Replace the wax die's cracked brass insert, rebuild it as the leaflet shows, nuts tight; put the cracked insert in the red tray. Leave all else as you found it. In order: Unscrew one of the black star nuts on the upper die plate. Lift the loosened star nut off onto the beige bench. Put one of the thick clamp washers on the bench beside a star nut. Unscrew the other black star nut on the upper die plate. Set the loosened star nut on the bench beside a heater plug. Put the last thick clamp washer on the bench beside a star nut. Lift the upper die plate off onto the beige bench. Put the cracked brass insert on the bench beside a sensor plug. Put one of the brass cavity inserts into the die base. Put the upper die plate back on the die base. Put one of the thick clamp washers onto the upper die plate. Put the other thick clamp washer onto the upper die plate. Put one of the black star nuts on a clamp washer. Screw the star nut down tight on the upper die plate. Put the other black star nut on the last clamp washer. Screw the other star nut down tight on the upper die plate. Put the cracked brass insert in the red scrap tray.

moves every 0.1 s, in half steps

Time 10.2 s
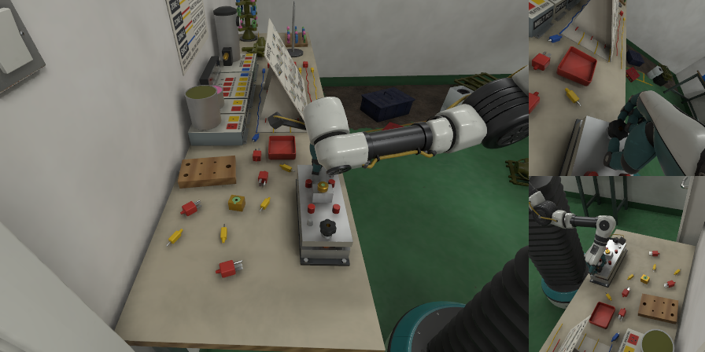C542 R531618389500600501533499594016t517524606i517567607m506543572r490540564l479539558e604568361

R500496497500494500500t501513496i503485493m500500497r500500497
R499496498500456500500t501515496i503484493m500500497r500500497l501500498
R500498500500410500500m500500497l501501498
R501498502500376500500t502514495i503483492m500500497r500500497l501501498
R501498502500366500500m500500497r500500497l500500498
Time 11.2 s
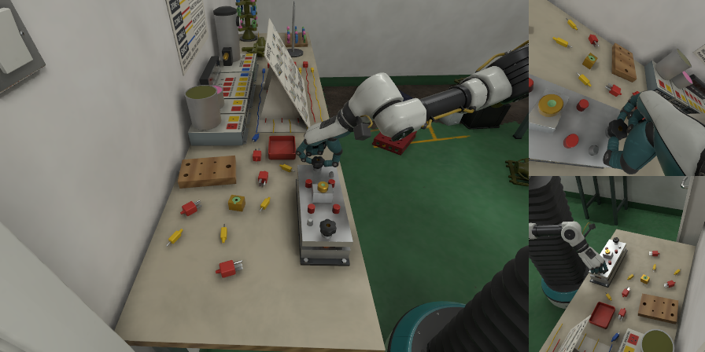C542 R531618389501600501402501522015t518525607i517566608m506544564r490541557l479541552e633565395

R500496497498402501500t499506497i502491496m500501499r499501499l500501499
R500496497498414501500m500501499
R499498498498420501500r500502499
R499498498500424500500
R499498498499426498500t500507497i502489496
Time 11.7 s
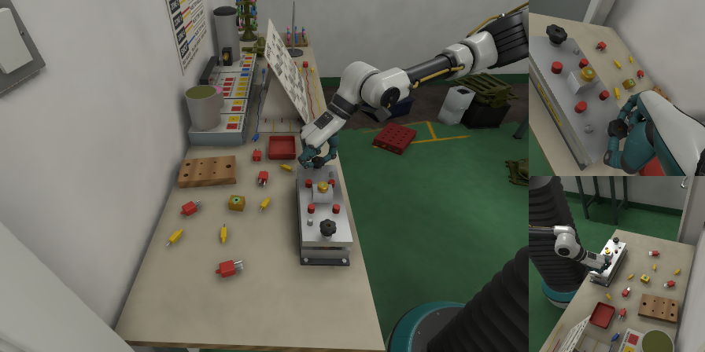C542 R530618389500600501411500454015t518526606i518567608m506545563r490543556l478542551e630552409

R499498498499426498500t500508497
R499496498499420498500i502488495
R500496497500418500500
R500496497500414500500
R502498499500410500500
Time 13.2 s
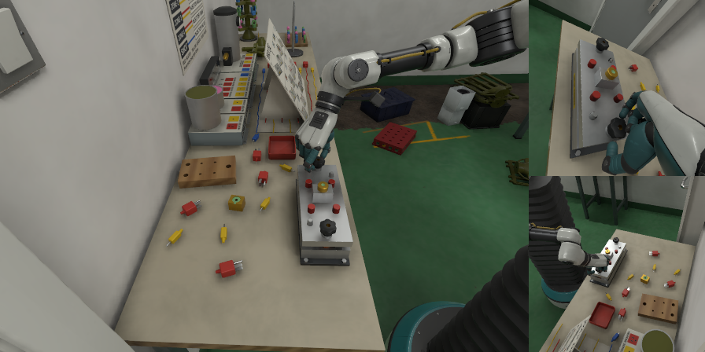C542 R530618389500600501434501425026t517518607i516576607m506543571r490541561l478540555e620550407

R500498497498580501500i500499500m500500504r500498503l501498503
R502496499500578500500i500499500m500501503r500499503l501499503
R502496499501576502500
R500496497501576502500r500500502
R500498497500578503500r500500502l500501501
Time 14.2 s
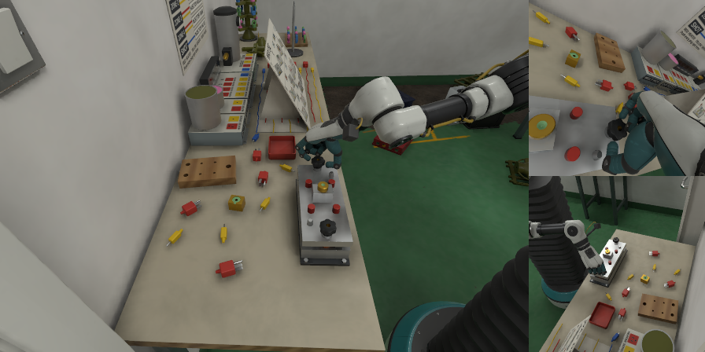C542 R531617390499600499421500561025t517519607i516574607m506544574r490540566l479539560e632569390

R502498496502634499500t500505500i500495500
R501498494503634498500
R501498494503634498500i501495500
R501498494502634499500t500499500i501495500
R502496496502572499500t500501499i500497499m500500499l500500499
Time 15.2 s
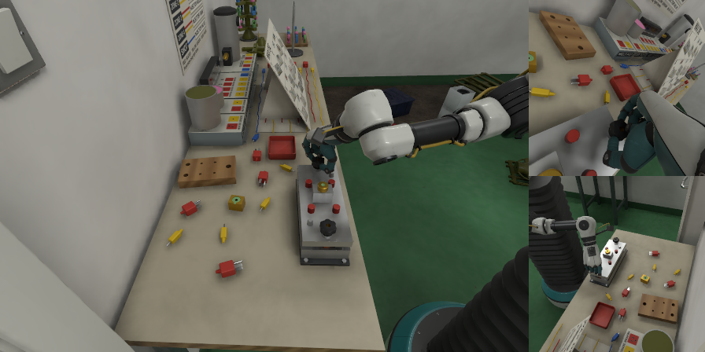C542 R531618389500600500440500580015t518525606i518566607m506544570r490540562l479539556e624573376

R500494500500368500500m500500497r500500497l500500498
R500494500500368500500m500500497r500500497l500500498
R500496500498380501500t499513495i501486494m500500497l500500498
R500496500498398501500t499512495i501487494m500500497r500501497l500501498
R500496500498414501500t499511496i501488495m500500497
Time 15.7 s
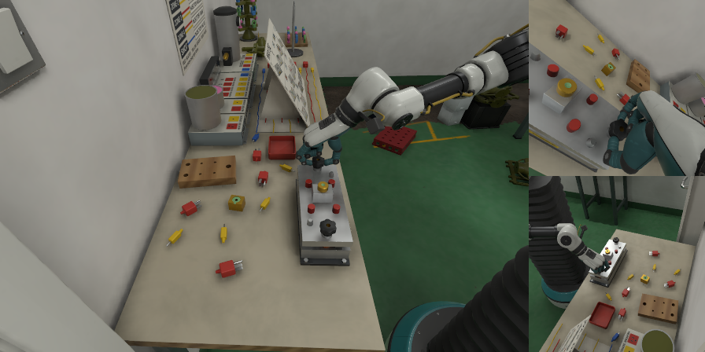C542 R531618389500600501400500495014t518526606i517566608m506544565r491540558l479540553e634560402

R498496501500420500500t499509496i502490495l500501499
R498496501499422498500t499508497i502490496m500501498r499501499l500501499
R498496501499424498500
R498496501499426498500r499501499l500501499
R498496501500424500500t499509496r500502499l500501499
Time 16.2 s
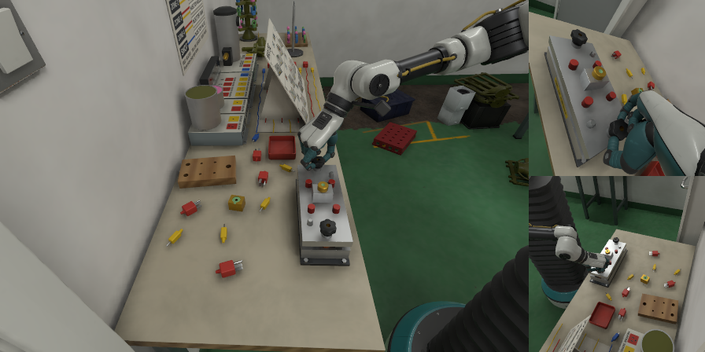C542 R531618389500600501423501437015t518526607i518567608m506545563r490542556l478541551e627550409

R498496501500418500500
R497496500499414498500
R497496500499410498500
R497496500499406498500i502488495
R497496500499404498500t499508497i502490496
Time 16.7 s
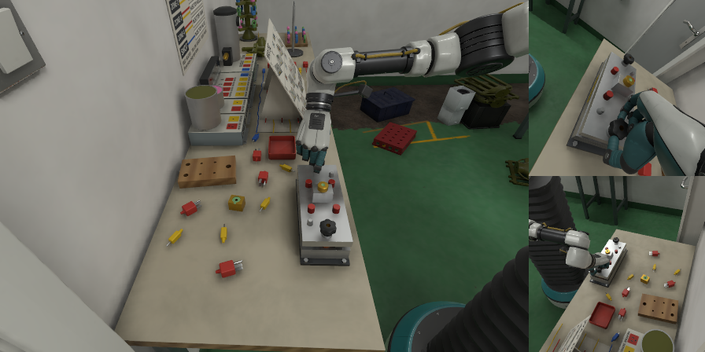C542 R530618389499600501485501401015t518526606i518567608m506545563r490543556l478542551e609552398

R498494497499432498500t499503499i500495499
R499494496499474498500t500499500i499500500
R500496500502528499500t499497500i499502500
R500496503502570499500t498495500i499504500
R503494500500592500500t497493501i499506500m500499504r500498504l500499503
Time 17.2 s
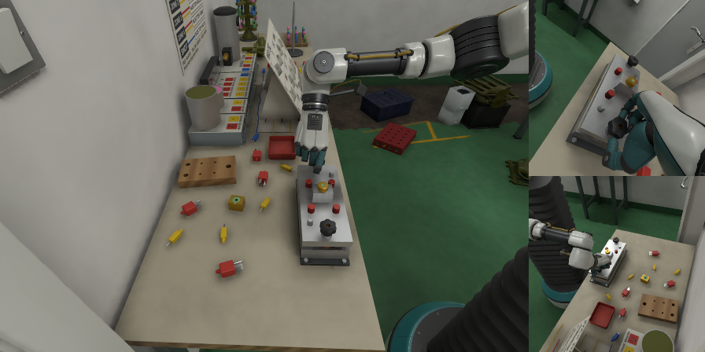C542 R530618389500600502477502403021t518522606i517571608m506545563r490543556l478542551e606552396

R504494499497594500500t498495500i499506499m500499506r500499503
R505494496497590500500t499498500i500504500r500498507l501498506
R503494498498586501500i500501500m500500506r500500504l501499503
R500494497500580503500t500501500i500499500m500500506r500500504l500500502
R500496497498576501500r500500502l500500502
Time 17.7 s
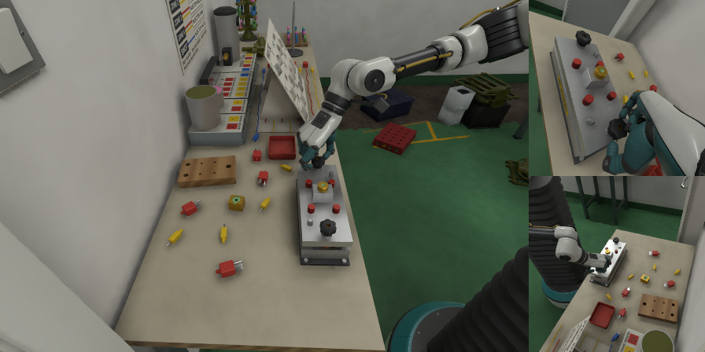C542 R530617389500600501419501442025t517519607i516575608m506544573r490541563l478540556e625549409

R500498497498574501500r500500502
R502498499498576501500r500500502
R503498498501578502500r500500502l500500502
R502498499501580502500r500499501
R500498497500590500500r500499501
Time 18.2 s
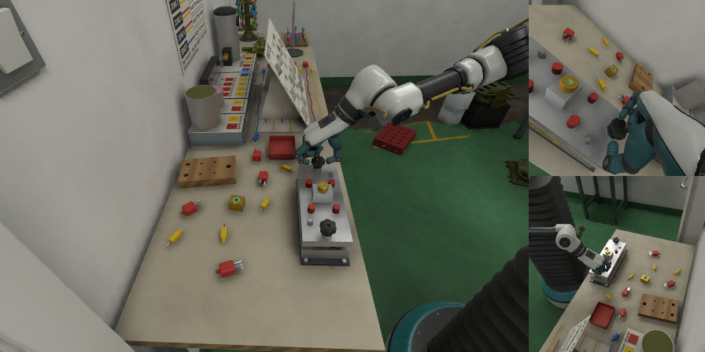C542 R531617389500600500400500502025t516519607i516575607m506544574r490541566l478540559e634558404

R502498499500604500500
R502498499502620499500l501499500
R502500499502630499500
R501498494502634499500t500504500i500495500
R502500493502634499500
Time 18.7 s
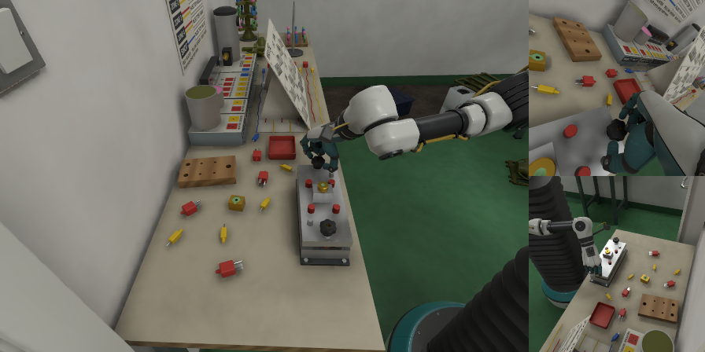C542 R531617389499600499449500586022t516521607i517572608m506544574r490540566l479539559e627573379

R502498493500632497500
R502498496500634497500t500501500i500495500
R502496496500616497500t500499499i500498499
R502496496502570496500t500504498i501494497m500500498r500500498l500501498
Rt501511496i502489495m500500497r500500497l501500497
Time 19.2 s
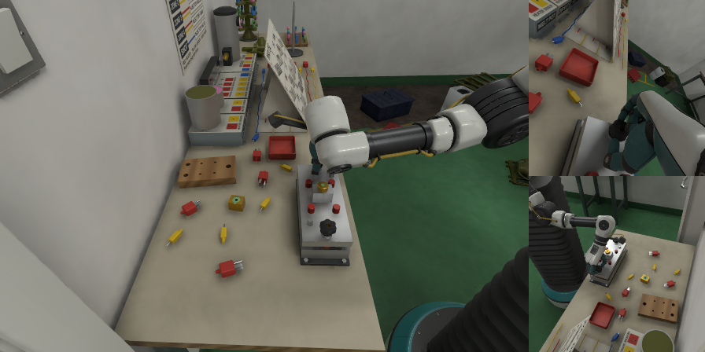C542 R531618389499600501533500595017t516524605i517568606m506544573r490540565l479539558e604568361

Rt501513496i502487494m500500497
R505494496t502513496i503486494m500500497r500500497l501500497
R505494496500498500500i502486495m500500497r500500497
R503494498500460500500t501511497i502487496m500500497l500500498
R503496498497412500500t500510497i501488496m500500497r500500497l500500498
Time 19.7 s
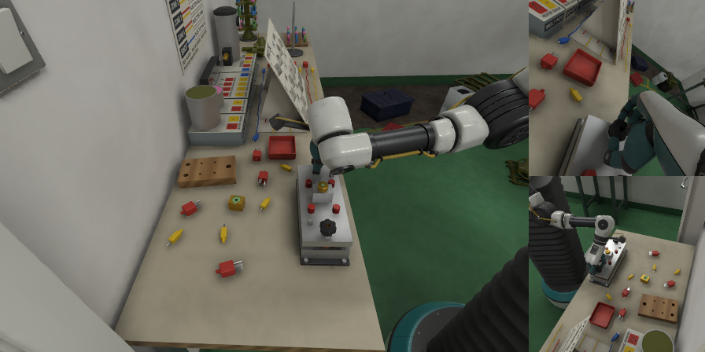C542 R531618389500600501518499598015t517526606i517567607m506544568r490540561l479539555e606569361

R504496499497378500500t500509497m500500497l500500498
R503496500500368500500i502489495m500500497r500501497l500501498
R503496500501368502500t499508496m500500497
R502496499500366500500i502490496l500501499
R500496500498368501500t499508497m500501498r499501498l500501499
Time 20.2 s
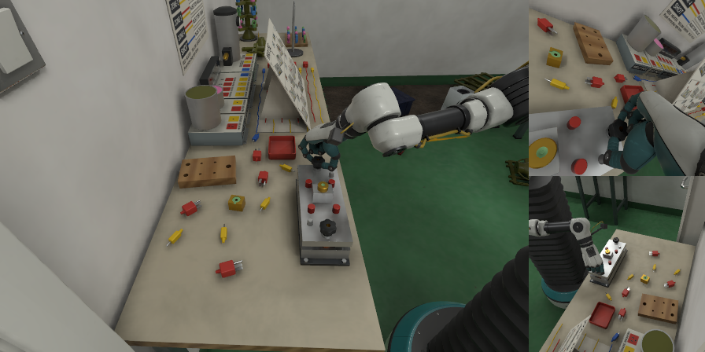C542 R531617389501600501421500562015t518525606i517567608m506544564r491541558l479540552e629572382

R500496500498370501500
R500496500498382501500l500501499
R500496500498400501500t499507497r500502499
R500496500498416501500
R500496500500422500500
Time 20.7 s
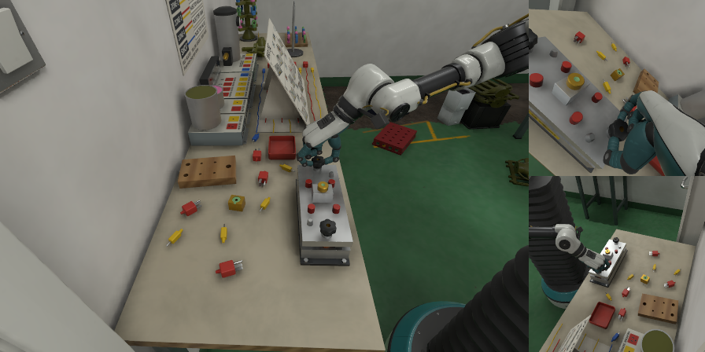C542 R531617389500600500402500479015t518526606i518567608m506545563r490543556l478541551e633556406

R498496501500424500500
R498496501499424498500
R498496501499426498500
R498496501499422498500
R498496501500418500500
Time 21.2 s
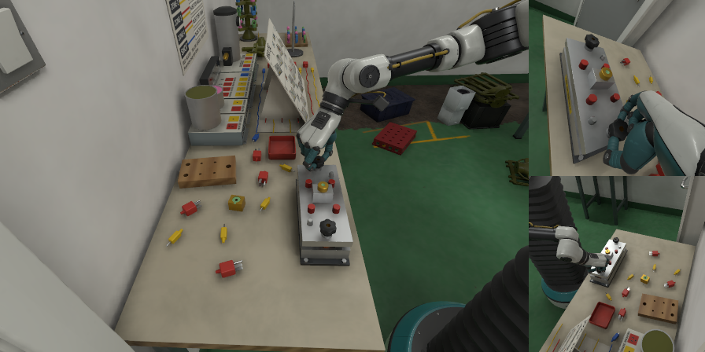C542 R531617389500600501434501425015t518526606i518567607m506545563r490543556l478541551e623549408

R497496500498414501500
R497496500499410498500
R497496500499406498500
R499496498499408498500t498505498i501493497
R499494496499440498500t499502499i500497499
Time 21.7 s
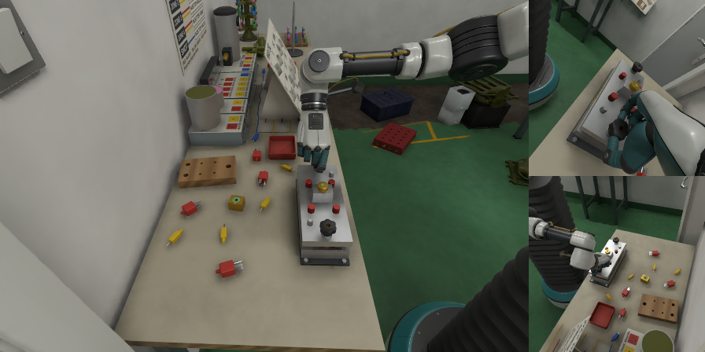C542 R530617389499600500502500400015t519526606i518568607m506545563r490543556l478541551e603551393

R500494497499484498500t500499500i500501500
R500496500502538499500t499496500i500503500
R501496502502576499500t499494501i500504500
R503496500500594500500t497493500i499506500m500499505r500498504l500500503
R504494499498594501500t498496500m500500506l500499503
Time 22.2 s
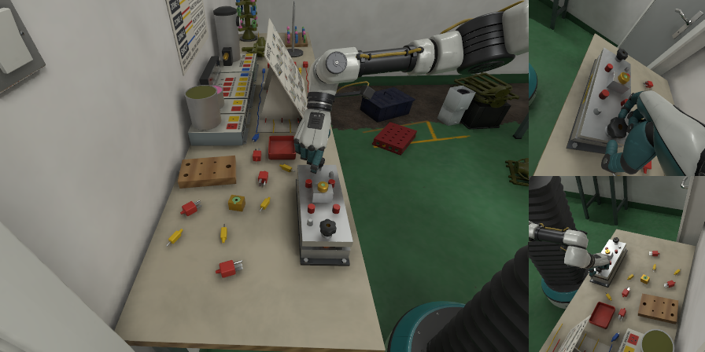C542 R530618389500600501460501408025t518519607i517573608m506544565r490542558l478541552e612551401

R503494498498590501500t498499500i499502500m500500506r500498507l501498506
R503496498498586501500m500500506r500500504l500499503
R500496497498580501500t500501500m500499505r500500504l500500503
R500496497498576501500m500499504r500500502l500500502
R500496497498574501500r500500502
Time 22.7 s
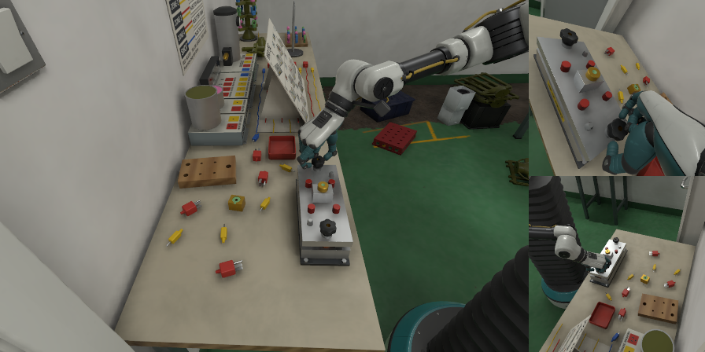C542 R530617389501600500411500455025t517519607i516574608m506544573r490541564l478540558e628550410

R503498498501576502500m500500501r500500502
R502498499501578502500l500500501
R502498499500580500500r500499501
R502498499500592500500
R502500499502608499500
